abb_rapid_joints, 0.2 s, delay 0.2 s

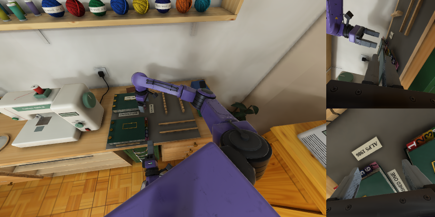R joints 63 33 115 83 -73 -119 38, 564 -167 847, 0 1 -100, -72 70 1, 88. L joints -2 23 101 113 111 -66 -157, 318 -82 827, 91 -41 0, -4 -9 -99, 13. Torso joints 718. Base. Head -31 54. Camera 113 -38 1425, 50 -31 -81, -52 -85 0
T_ROB_R: MoveAbsJ [63.2,32.9,115.2,83.3,-72.8,-118.7,38.3], vmax, fine, tool0;
T_ROB_R: g_MoveTo 87.6;
T_ROB_L: MoveAbsJ [-1.6,22.8,100.9,113.1,110.8,-65.7,-156.7], vmax, fine, tool0;
T_ROB_L: g_MoveTo 13.3;
Set_torso [718.2];
Set_base [0.0,0.0,0.0];
Set_head [-31.3,53.8];

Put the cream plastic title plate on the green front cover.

T_ROB_R: MoveAbsJ [59.8,37.9,118.3,83.8,-74.2,-117.9,14.3], vmax, fine, tool0;
